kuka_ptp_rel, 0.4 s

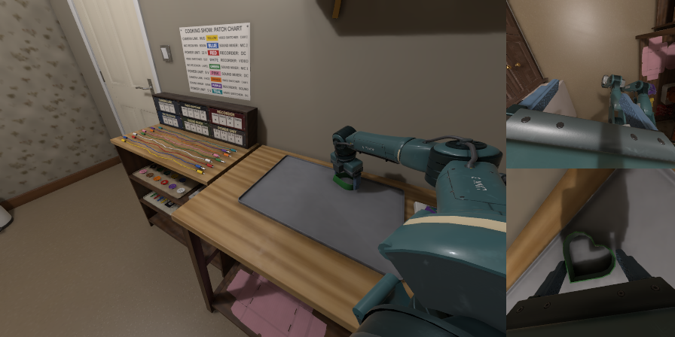R joints 85 75 -99 62 -107 77 92, 417 -684 30, -6 -36 -93, -98 18 -1, 88. L joints 8 113 13 105 118 -103 19, 332 434 296, 0 0 -100, 0 -100 0, 110. Torso joints 326. Base. Head -32 33. Camera 105 -47 474, 71 -44 -55, -53 -85 0

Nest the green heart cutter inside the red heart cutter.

R: PTP_REL {A1 0.51, A2 0.20, A3 0.23, A4 0.28, A5 -0.22, A6 0.68, A7 -0.14}
R: GRIP(73.5)
